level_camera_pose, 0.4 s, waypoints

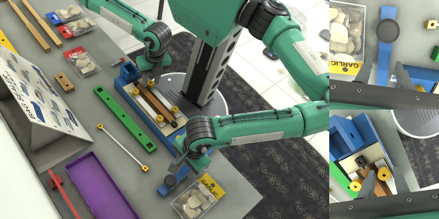R 49 759 681, 0 100 0, 92 0 39, 36. L 169 794 366, 0 100 1, -63 0 78, 45. Base. Camera 854, 11 80 59, 99 -13 0
R512690420500600500592500539036 L542699341500600501437500578045 B500500500

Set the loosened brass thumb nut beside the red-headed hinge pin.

R512690420500600500589500455000 L542698342
